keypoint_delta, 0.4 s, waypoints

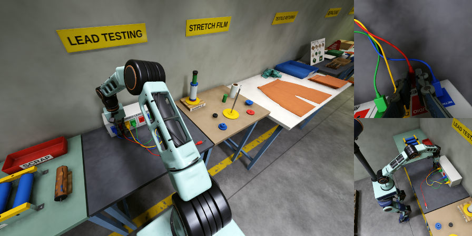R -338 609 538, -1 100 -1, -87 -1 -49, 11. Base. Camera 682, 0 68 73, 100 0 0

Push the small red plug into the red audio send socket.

R497503508488500495507500505 B500500500
